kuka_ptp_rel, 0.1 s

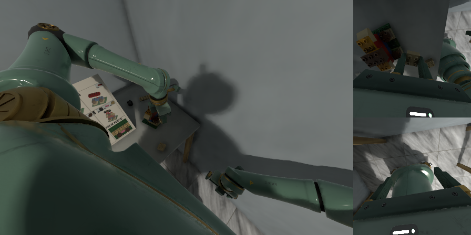R joints 80 9 -135 98 -138 57 -86, 322 -70 635, 0 0 -100, 0 -100 0, 110. L joints 105 73 -118 134 100 -86 64, 344 302 863, 1 -1 -100, -41 -91 1, 30. Torso joints 288. Base. Head 40 54. Camera 142 47 1313, 44 37 -81, 64 -77 0

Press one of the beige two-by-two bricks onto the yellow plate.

R: PTP_REL {A1 0.01, A2 -0.01, A3 0.00, A4 0.05, A5 -0.06, A6 0.04, A7 0.06}
L: PTP_REL {A1 1.92, A2 1.62, A3 0.79, A4 -0.58, A5 3.02, A6 -2.13, A7 2.35}
L: GRIP(20.4)
